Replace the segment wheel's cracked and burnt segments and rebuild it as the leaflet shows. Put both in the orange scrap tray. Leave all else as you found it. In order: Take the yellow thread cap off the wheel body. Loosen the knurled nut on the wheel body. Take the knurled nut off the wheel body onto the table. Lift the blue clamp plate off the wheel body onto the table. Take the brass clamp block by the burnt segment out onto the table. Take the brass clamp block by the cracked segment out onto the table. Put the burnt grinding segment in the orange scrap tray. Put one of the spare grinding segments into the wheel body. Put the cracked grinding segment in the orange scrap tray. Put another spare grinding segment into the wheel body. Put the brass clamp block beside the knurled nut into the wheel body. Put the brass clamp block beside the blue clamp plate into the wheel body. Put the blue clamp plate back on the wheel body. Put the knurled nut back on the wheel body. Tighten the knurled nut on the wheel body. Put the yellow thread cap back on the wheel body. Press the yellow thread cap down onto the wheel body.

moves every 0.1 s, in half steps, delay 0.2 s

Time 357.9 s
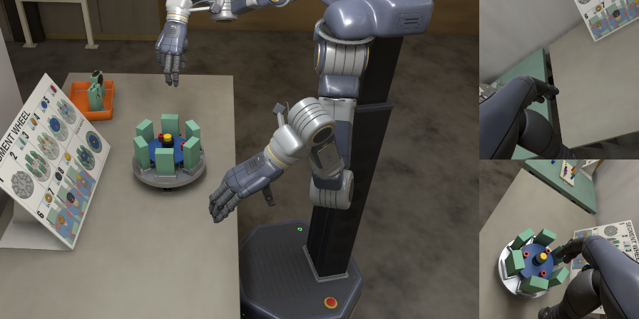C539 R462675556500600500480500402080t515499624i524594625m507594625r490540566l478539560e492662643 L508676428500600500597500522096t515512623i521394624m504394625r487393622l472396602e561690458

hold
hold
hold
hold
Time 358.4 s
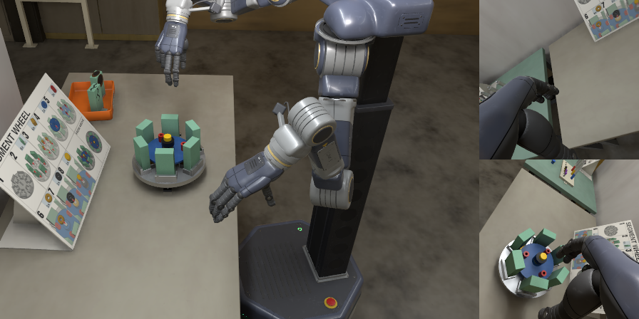C539 R462675556500600500480500402080t515499624i524594625m507594625r490540566l478539560e492662643 L509676428500600500597500522096t515512623i521394624m504394625r487393622l472396602e561690459

done
